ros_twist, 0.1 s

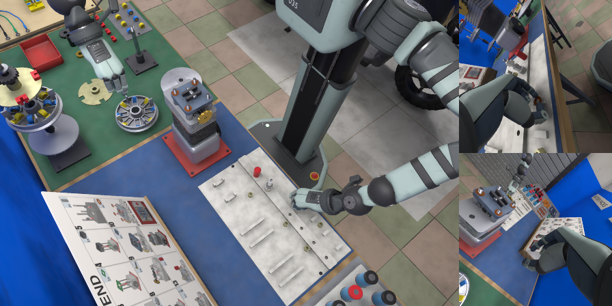R 614 -77 295, -1 0 -100, 0 100 0, 11, tips 13 23 105, 13 56 106, 5 37 63, -8 33 56. L 341 339 3, 0 0 -100, -50 86 0, 7, tips 14 -25 91, 15 -51 92, 5 -37 62, -8 -34 55. Base. Camera 723 452 880, -31 -37 -88, -80 59 4

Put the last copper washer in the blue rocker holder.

right_twist: {linear: {x: 0.000, y: 0.000, z: 0.000}, angular: {x: 0.00, y: 0.00, z: 0.00}}
right_gripper: {position: 0.010}
right_thumb: {thumb_x: 0.000, thumb_y: 0.000, thumb_z: 0.000}
right_index: {index_x: 0.000, index_y: 0.000, index_z: 0.000}
right_middle: {middle_x: 0.000, middle_y: 0.000, middle_z: 0.000}
right_ring: {ring_x: 0.000, ring_y: 0.000, ring_z: 0.000}
left_twist: {linear: {x: 0.000, y: 0.000, z: 0.000}, angular: {x: 0.00, y: 0.00, z: 0.00}}
left_gripper: {position: 0.003}
left_thumb: {thumb_x: 0.000, thumb_y: 0.000, thumb_z: 0.000}
left_index: {index_x: 0.000, index_y: 0.000, index_z: 0.000}
left_middle: {middle_x: 0.000, middle_y: 0.000, middle_z: 0.000}
left_ring: {ring_x: 0.000, ring_y: 0.000, ring_z: 0.000}
cmd_vel: {linear: {x: 0.000, y: 0.000}, angular: {z: 0.00}}
